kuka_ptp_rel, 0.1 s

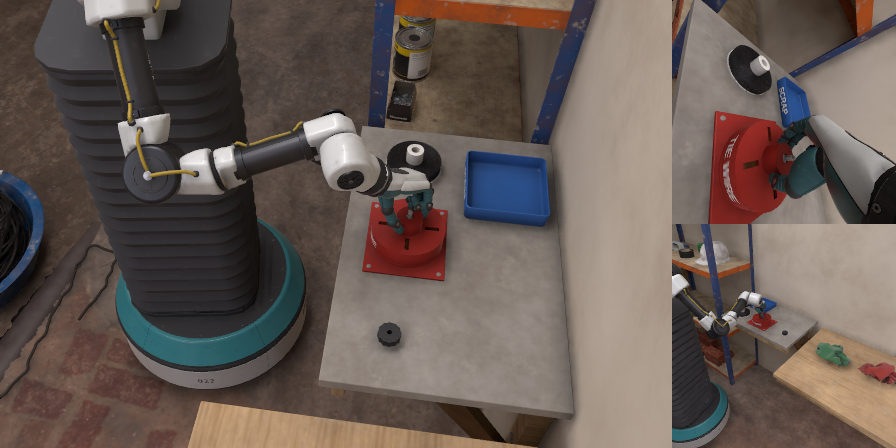R joints 4 39 104 48 -60 -40, 489 -388 926, 28 -22 -93, 74 67 6, 40, tips 15 19 124, 24 74 125, 7 73 125, -9 40 61, -21 40 55. Torso joints 427. Base. Camera 319 -1198 1884, 3 64 -77, 100 -3 1

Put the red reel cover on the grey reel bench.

GRIP(24.9)
SET_index({index_x -0.1, index_y 0.5, index_z 1.0})
